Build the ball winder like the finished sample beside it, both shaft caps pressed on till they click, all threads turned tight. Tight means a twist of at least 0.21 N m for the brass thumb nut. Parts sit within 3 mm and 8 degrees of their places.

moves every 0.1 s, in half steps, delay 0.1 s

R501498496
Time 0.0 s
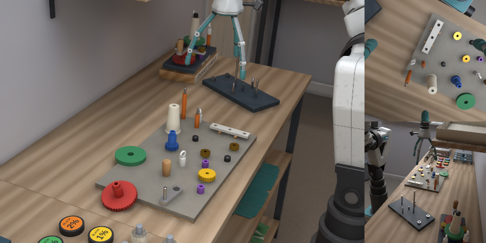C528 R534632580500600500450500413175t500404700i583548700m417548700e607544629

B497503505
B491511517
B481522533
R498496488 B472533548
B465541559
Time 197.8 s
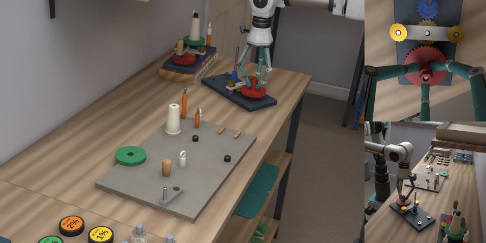C528 R569673638501600499599499511018t500485698i513507699m486508699e649594601

hold
R501500496
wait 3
Rt500507498i488494495m512494495
Rt500502500i496498499m504498499
Rt500499500i501500500m499500500
Rt500499500i501501500m499501500
Rt500498500i501501500m498501500
Rt500498500i502501500m498501500
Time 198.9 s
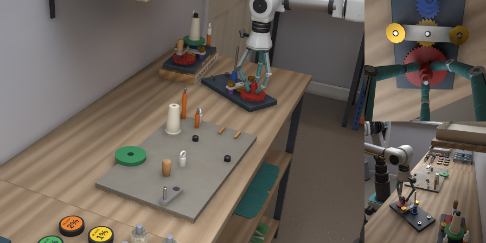C528 R569676638501600499599499511022t500483699i515508699m485509699e649594601

Rt500497500i503502500m497501500
Ri503502500m498501500
Rt500498500m498501500
Rt500498500i501501500
Rm499501500
R502494498
R502490498t500496500i503502500m497502500
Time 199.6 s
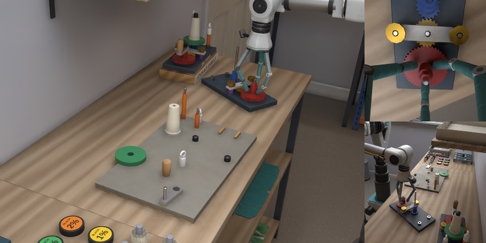C528 R569676638501600499599499511030t500478699i519511699m481511699e649594601

R500474498t500491500i508505500m492505500
R501454496t500486500i512507500m488507500
R501436494t500484500i514508500m486508500
R503430490t500484500i515508500m485509500
R510440471t500484500i515509500m485509500
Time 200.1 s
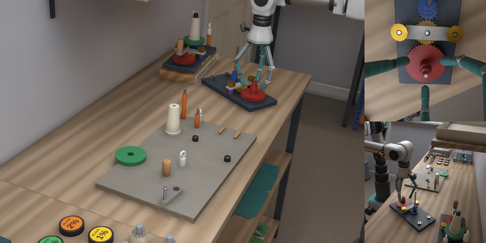C528 R569669638501600499599499511065t500460699i533519699m467519699e650593600

R514458446t500488500i511507500m489507500
R501474413498498500500
R481482388
R454490374i501500500m499500500
R439496371500498500500
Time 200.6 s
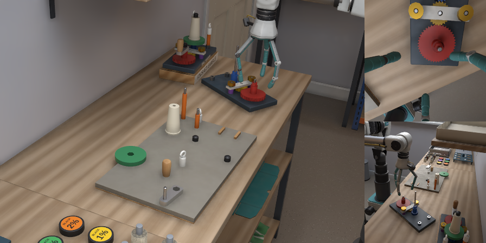C528 R569663625501600499599499512095t500446699i546527699m453527699e654592600

R426500372
R420504375500496500500e431494512
R415506378
R413506382
R412506386
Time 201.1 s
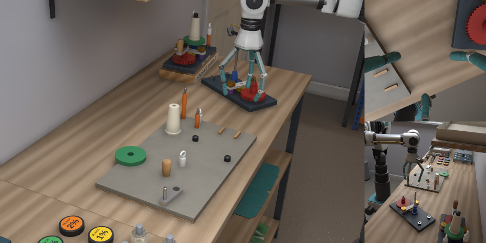C528 R553663600501600500599499514095t500446699i547527699m453527699e643592602

R410508385500498502500
R408508387
R406510389500496502500e386498491
R404510388
R403510390
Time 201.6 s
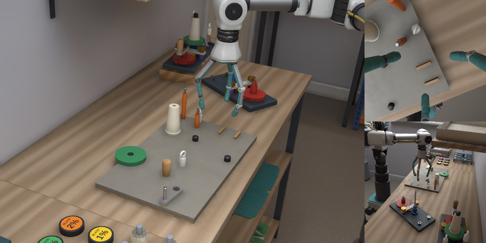C528 R535666578501600500599499515095t500446699i547527699m453527699e622592602

R403510392
R401510392500498502500
R401510394
R398510396500496502500e378504449
R396510399
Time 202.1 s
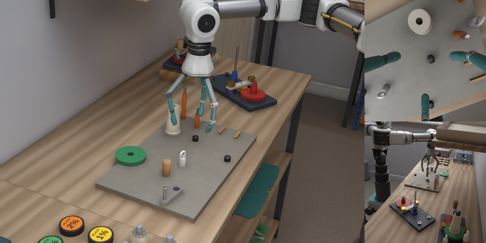C528 R514668557501600499599499517095t500446699i547527699m453527699e597592596

R394510401
R389510404502498502500
R386510412
R382508426502498502500
R383508442500498502500
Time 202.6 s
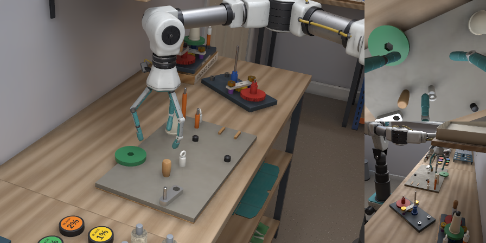C528 R492671539501600500598499518095t500446699i547527699m453527699e572593582

R400506467500498502500
R425502491
R455500503
hold
R494498501
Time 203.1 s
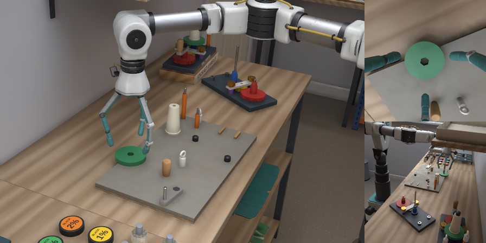C528 R475672534500600500598500519095t500446699i547527699m453527699e558595569

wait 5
R500498498
hold
hold
R502508498
R502520498500502500500
R502536500500504500500
